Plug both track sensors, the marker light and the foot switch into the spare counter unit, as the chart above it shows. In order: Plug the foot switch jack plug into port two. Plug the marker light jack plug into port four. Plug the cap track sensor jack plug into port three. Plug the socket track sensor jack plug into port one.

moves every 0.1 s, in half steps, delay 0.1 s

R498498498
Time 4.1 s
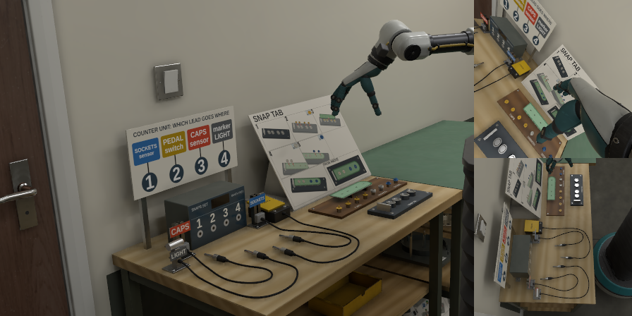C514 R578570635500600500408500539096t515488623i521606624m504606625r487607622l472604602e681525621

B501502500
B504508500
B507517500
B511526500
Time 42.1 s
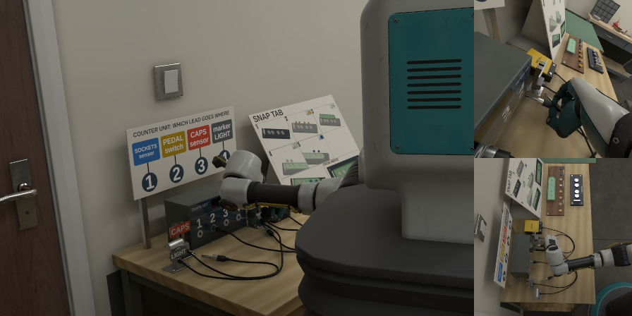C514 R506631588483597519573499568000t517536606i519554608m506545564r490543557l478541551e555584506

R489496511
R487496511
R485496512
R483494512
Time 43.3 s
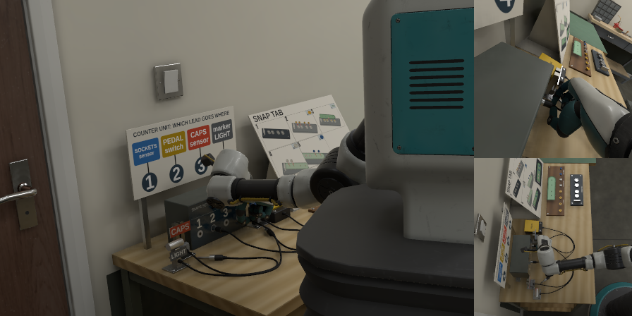C514 R500631594484597519574499567000t515538606i520555608m506545563r490543556l478541551e544578509

R486492505
R494494503
R502494498
R505494493
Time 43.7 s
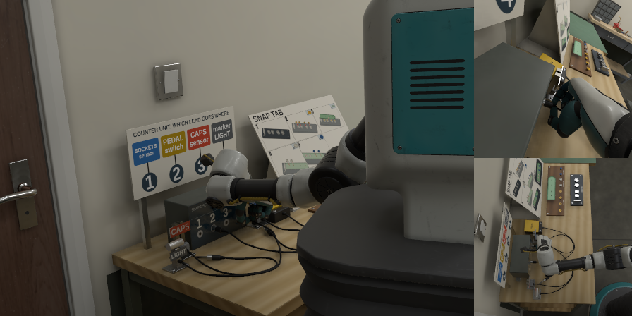C514 R500631594483597519574499568000t515538606i519555608m506545563r490543556l478541551e545579509

R507494493
R505494493t503508496i502492495
Rt502505498i501495497
Rt501504498
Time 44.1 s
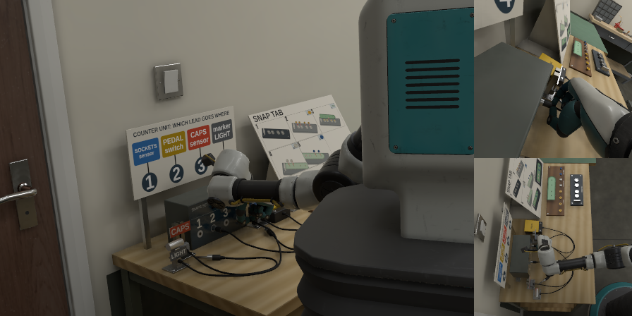C514 R500631593483597519573499568000t517537606i520554608m506545563r490543556l478541551e546580508

Rt501505498i500494497
Rt501507496i501493496
Rt501508496i502492496
Rt501509495i502491495
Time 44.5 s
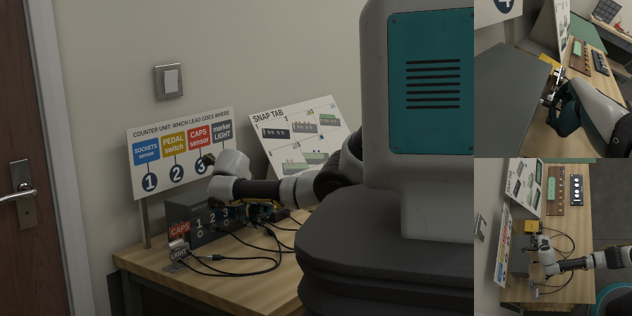C514 R500631593483597519573499568000t518537606i519554608m506545563r490543556l478541551e546580508

R504496496t501508496i501493496m500500501r500500501
R504496496t500503498i499498498m500499505r500499502l500499501
R506496495t500497499i499505499m500499509r500498507l501498506
R505492493t500495500i499508500m500499509r500498508l501498507
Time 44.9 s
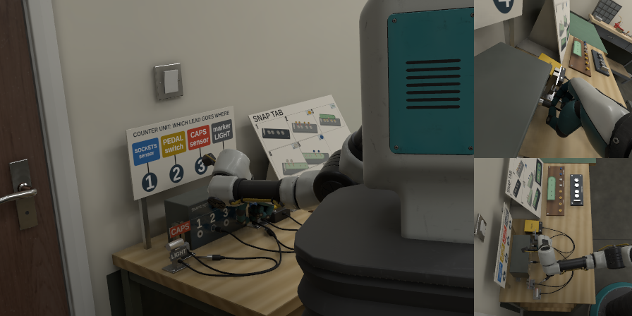C514 R500631593483597519573499568000t518536606i519555608m506544567r490541559l478540553e547580508

R505488493t500495500i499508500
R504484496500500500500i499504501r500499503l500500503
R505480493t500499500m500500502r500500502
R505474489i500499500l500500501
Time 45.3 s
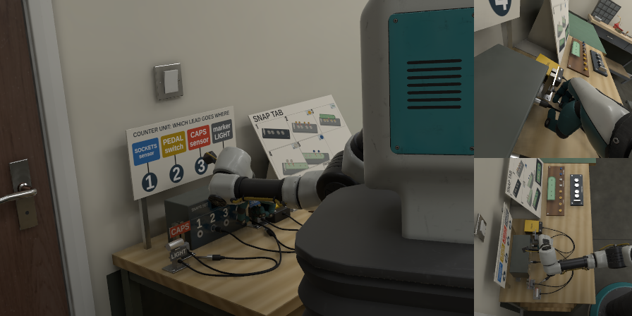C514 R501628592483597519573499568006t518532606i518562608m506543573r490540565l479539559e548580508

R502468478500498500500
R498464462500492500500
R491470447502484502500
R486482439503472506500
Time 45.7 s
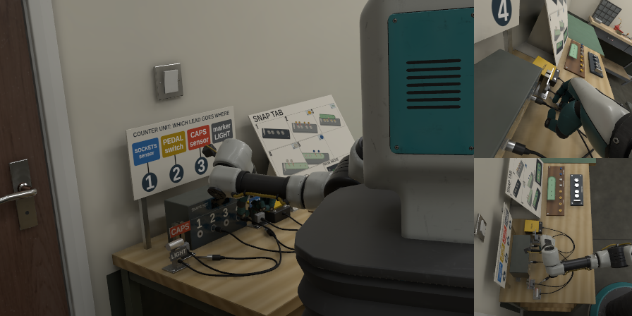C514 R501623587482597519571499571006t518532606i518562608m506543574r490540566l479539559e551582507

R482494438503466506500
R480500440503464506500
R476502440503462506500
R476504440503462508500
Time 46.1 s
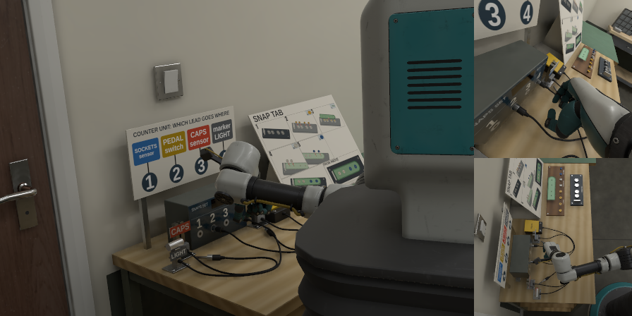C514 R496622573474595515549500587005t518532606i518562608m506543574r490540566l479539559e561589497

R478506440503462508500
R480510442503464508500
R478512442503464506500
R478516444503466506500
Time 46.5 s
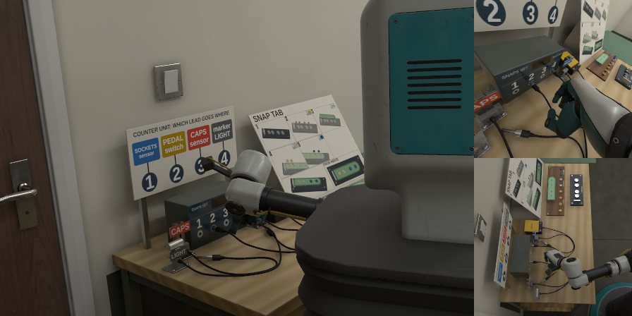C514 R491625562466594509525500597005t518532606i518562608m506543574r490540566l479539559e568593489

R479516448501472506500
R484512461500486504500
R489508473
R492506483
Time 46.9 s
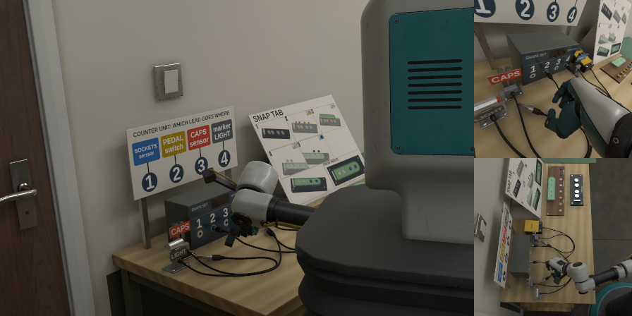C514 R487628553463593505513500599005t518532606i518562608m506543574r490540566l479539559e569595483

R495502488
hold
hold
hold
R494506499
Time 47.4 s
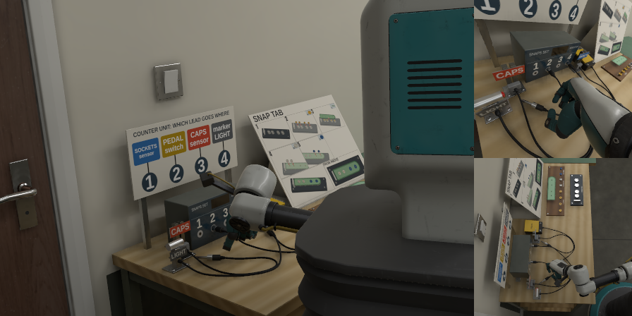C514 R487628552463593505513500599005t518532606i518562608m506543574r490540566l479539559e569595481

R486518497
R482532498
R482536498
R488532499
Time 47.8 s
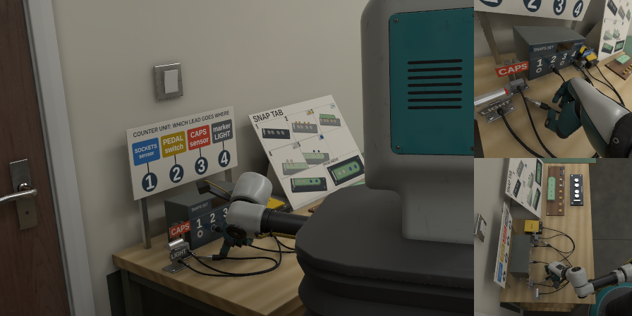C514 R484635552463593505513500599005t518532606i518562608m506543574r490540566l479539559e565595480

R494520499
R500510498
R502504498
hold
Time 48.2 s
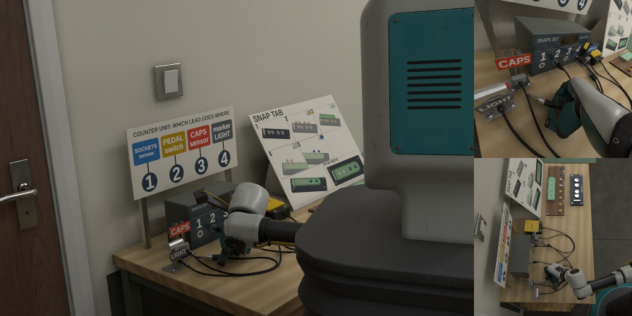C514 R483638552463593505513500599005t518532606i518562608m506543574r490540566l479539559e565595480

R500500498
hold
hold
Rt499505500i500495500
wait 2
Ri501495500
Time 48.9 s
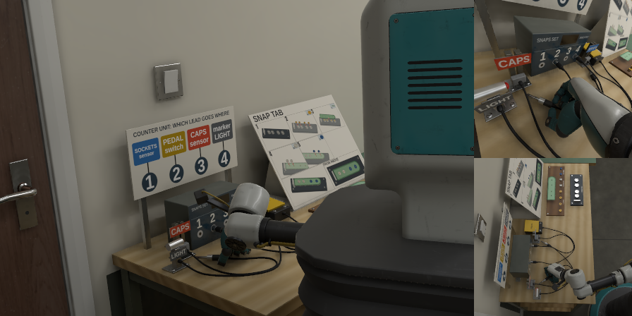C514 R483638552463593505513500599000t517536606i518558608m506543574r490540566l479539559e565595480

Rt500498500i500499499
Rt501502498i501496497m500500498r500500498l500500499
Rt501506496i501493495m500500497r500500497l501500497
Rt501507496m500500497
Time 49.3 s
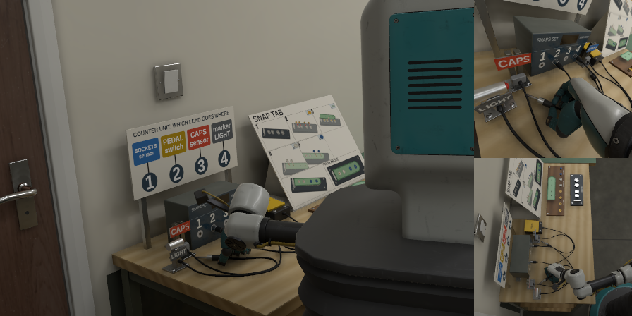C514 R483638552463593505513500599000t518536605i519556607m506543573r490540565l479539559e565595480

R504496498t500506498i501494498m500500497r500500497l501501497
R510490497t500503500i500497500m500500497r500500497
R516478498t500502500m500500497l500500498
R514464497m500500497r500500497l500500498
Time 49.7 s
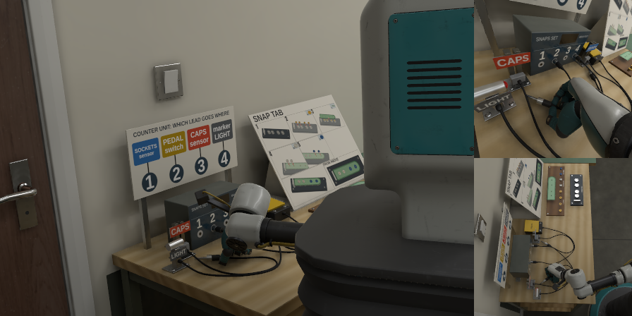C514 R484637552463593505513500599000t517537605i519554607m507543569r490540561l479540555e567595480

R512454499500506500500t501503499m500500497l500500498
R508446501500518498500m500500497r500501497l500501498
R511446509500528498500
R520454516498534496500t501504498i501496498m500501498l500501499
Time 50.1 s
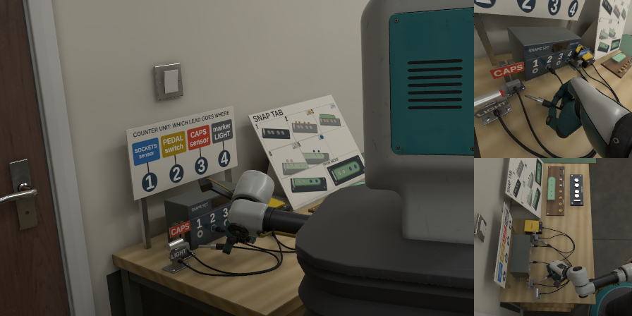C514 R486630552463593507518500598000t518536606i519554607m507543566r490540559l479540553e567595480

R531470527498534496500t500505498i501495498m500501498r499501499l500501499
R538482534500536496500t500506497i501494497l500501499
R540492536500536496500t501505498i501495498m500501499r500501499l500501499
R540496536500534496500t501504499i501496499r500501499
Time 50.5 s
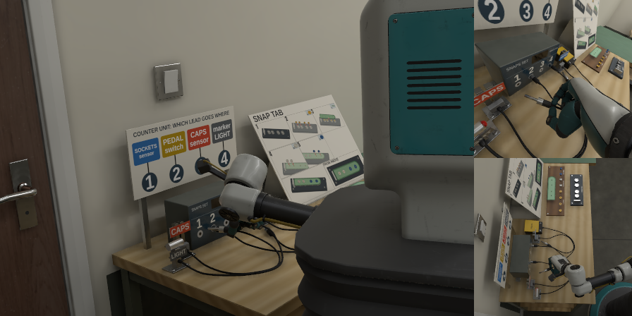C514 R492623558468594514542500591000t517537606i519554607m507544564r490542557l478542552e564594484

R540498536498534496500
R540500536498536496500i500496498
R536502537500534496500t500505498i500495497
R534510539500528496500
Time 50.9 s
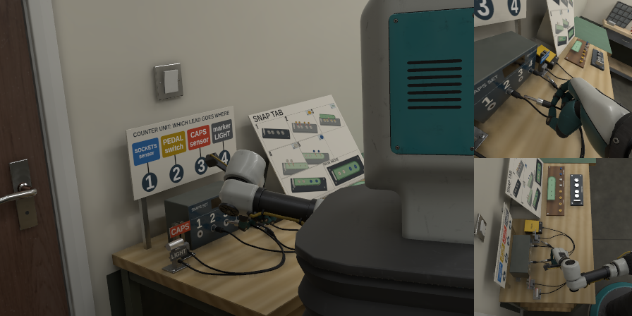C514 R502624567475595521565500576000t518536606i519554608m507545563r490542556l478542551e562591493

R520520536500520498500
R499530530i501496498
R486530522
R483518514
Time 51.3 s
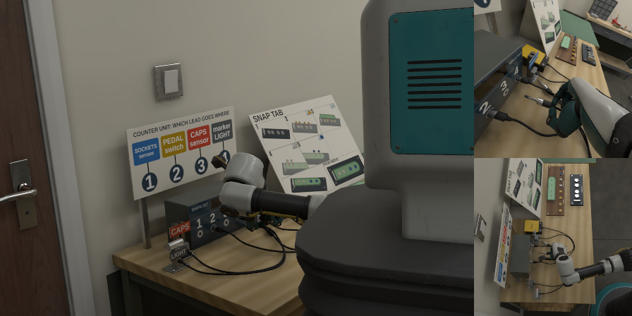C514 R505628573479595523574500568000t517536606i519554608m507545563r490542556l478542551e560590496

R489504509t501506497i501494497
R492498505t501505498i501495498
hold
hold
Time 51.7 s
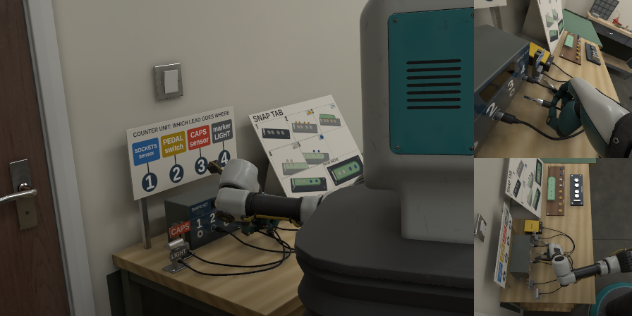C514 R503631576479595523573499568000t517536606i519554608m507545563r490542556l478542551e557589497

R500496498
hold
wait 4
R492496503502504504500
R487494507505506506500
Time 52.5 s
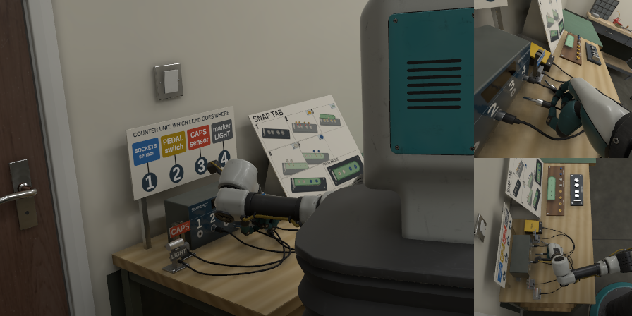C514 R502631576479595523574500568000t517536606i520554608m507545563r490542556l478542551e556589497

R483494510
R485496510
R487496509
R489496509
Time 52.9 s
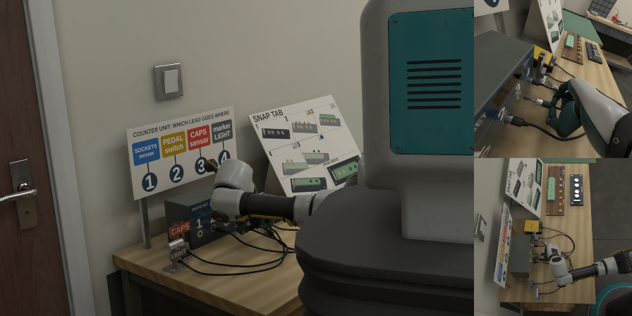C514 R499631579478594526575500566000t517536606i520554608m507545563r490542556l478542551e552587498

R489496509
R487496511
R487496511
R485496512
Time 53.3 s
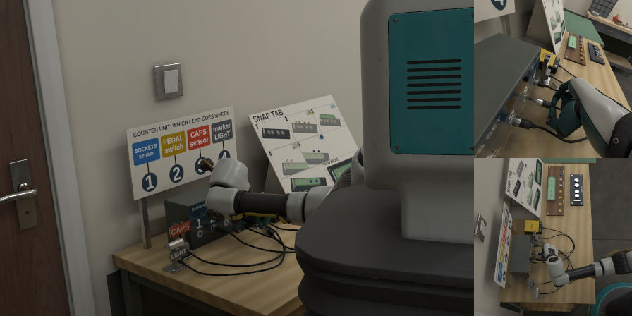C514 R496631581478594526575500566000t517536606i520554608m507545563r490542556l478542551e549585500

R485494512
R481492512t501506497i500494496
R481494510t502507497i501493496
R481494510t502508496i501492495
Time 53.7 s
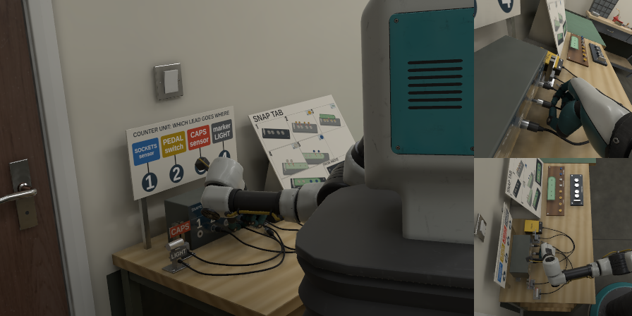C514 R494631583478594526575500566000t516537606i519554609m507545563r490542556l478542551e546584501

R479492512t503509496i502491495
R477492514i502490494
R479494514t504510496r500501499
R483492510
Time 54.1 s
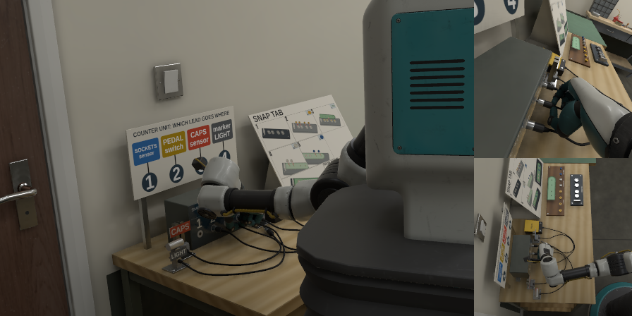C514 R492631585478594526576500566000t516538606i521554609m507545563r490542556l478542551e542582502

R485492508
hold
R492492505
R500492500
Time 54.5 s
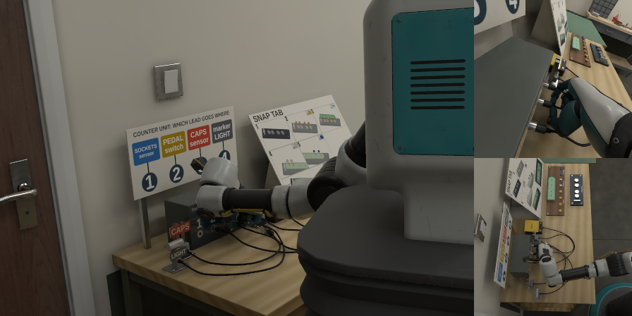C514 R492631585478594526576500565000t516538605i522554609m507545563r490543556l478542551e542582502

R504494498
R506494495
hold
R504494496
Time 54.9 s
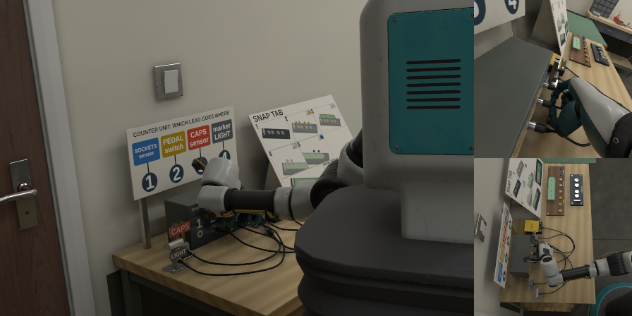C514 R492631585477594526575500566000t517538606i522554609m507545563r490543556l478542551e544583502

hold
hold
R504494496
Rt500506497i498493494m500499502r500499502l500499501
R506492495t500499499i497500496m500500506r500499504l501497503
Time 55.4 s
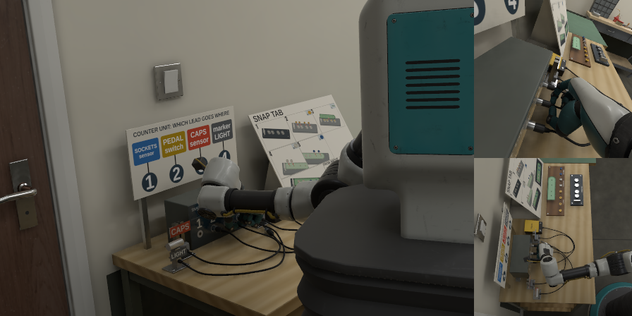C514 R492631585478594526575500566000t518538606i522555610m507545563r490543556l478542551e544583502

R505490493t500495500i498506498m500498508r500498508l501498505
R507488493t500495500i499508500m500499508r500499505
R505484493t500495500l500499503
R508480495t500498501i499502501m500500503r500500502l500500502
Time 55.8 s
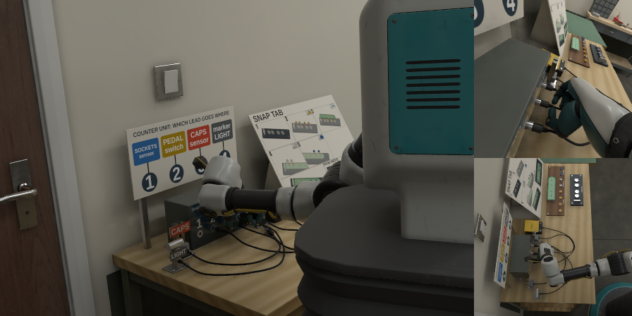C514 R493630584478594526575500566002t518534606i519559607m507543571r490541563l479540556e545583501

R509474493500502500500l500500502
R523466488500512500500r500500502
R537464484502524502500r500500502l500500502
R553476485502532502500r500499501
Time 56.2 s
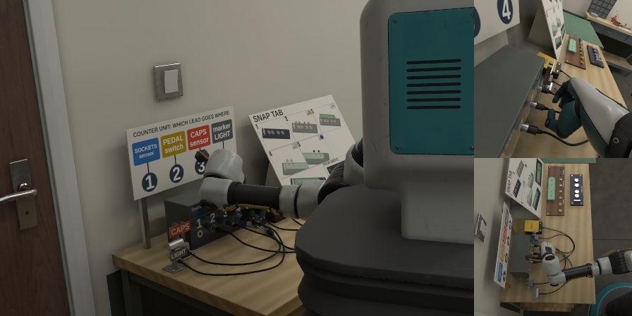C514 R497624583479594527579500562005t518532607i518562608m507543574r490541565l478539558e549585501

R561494488502536502500r500499501
R565512489502538502500
R559520490502536502500
R545520491502524500500
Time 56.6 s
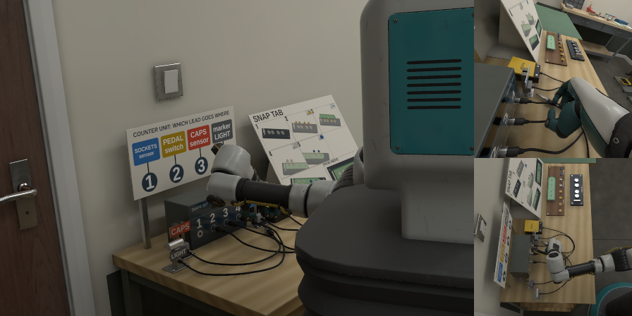C514 R509625581485593533592501540005t518532607i518562608m507543574r490540566l478539559e554586502

R530514495502512500500
R518510496500504500500
R510504497
R504500498
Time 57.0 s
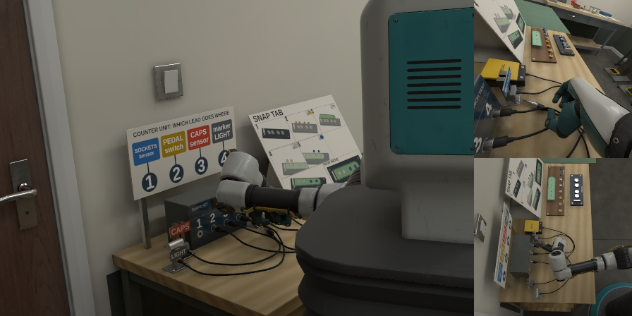C514 R515628580488593535595500532005t518532607i518562608m507543574r490540566l478539559e557587502

hold
hold
hold
R510498503
R521498510
